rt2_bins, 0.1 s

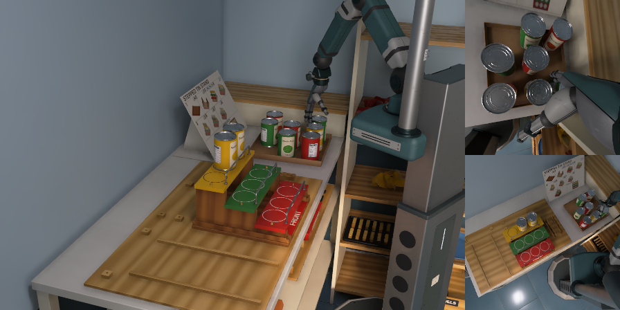R 493 -97 162, -58 16 -80, 77 -21 -60, 96, tips 21 -13 123, 26 140 101, 4 145 109. Base. Camera -896 1641 969, 68 -61 -41, -67 -75 1

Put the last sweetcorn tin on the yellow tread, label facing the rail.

0 128 128 117 128 128 128 0 128 128 128 128 128 128 128 128 128 128 128 128
